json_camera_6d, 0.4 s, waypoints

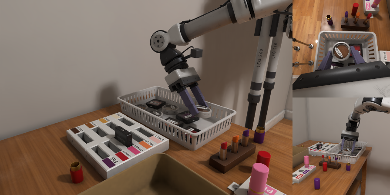R 151 30 611, 44 88 -15, -61 18 -77, 56. Camera 316, -3 -93 -36
{"arm": {"position": [0.151, 0.030, 0.611], "rotation": [0.652, -0.436, -0.620, -0.614, 0.176, -0.769], "gripper": 0.056}}

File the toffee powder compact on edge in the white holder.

{"arm": {"position": [0.065, 0.002, 0.583], "rotation": [0.961, -0.161, -0.224, -0.242, -0.104, -0.965], "gripper": 0.052}}
